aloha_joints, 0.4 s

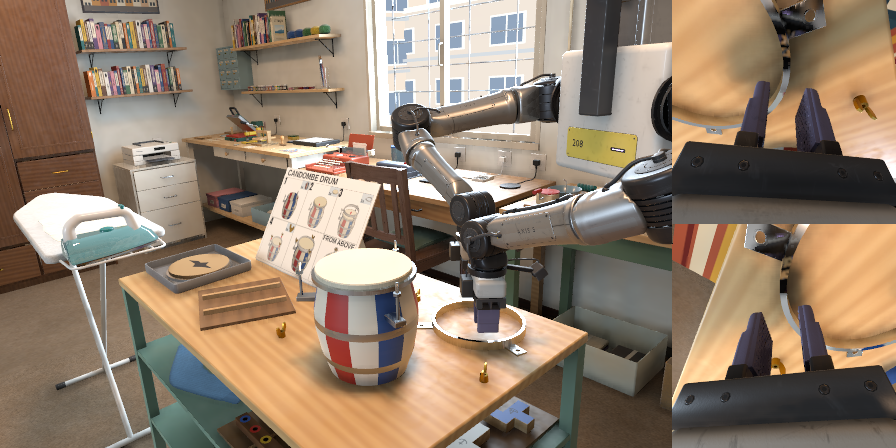R joints 85 15 -118 111 -107 64 -60, 382 -16 63, 0 0 -100, 33 94 0, 28. L joints 79 38 -109 109 72 -69 57, 443 159 61, -1 0 -100, 33 94 0, 28. Torso joints 395. Base. Camera 894 944 536, -20 -94 -29, -97 23 -7
[1.374, 0.666, -1.910, 1.910, 1.261, -1.199, 0.990, 0.29, 1.479, 0.267, -2.067, 1.932, -1.859, 1.120, -1.049, 0.30, 0.395, 0.000, 0.000, 0.000]

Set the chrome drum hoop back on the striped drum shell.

[1.314, 0.649, -1.923, 1.853, 1.214, -1.157, 0.978, 0.29, 1.416, 0.248, -2.096, 1.866, -1.910, 1.088, -1.060, 0.30, 0.395, 0.000, 0.000, 0.000]
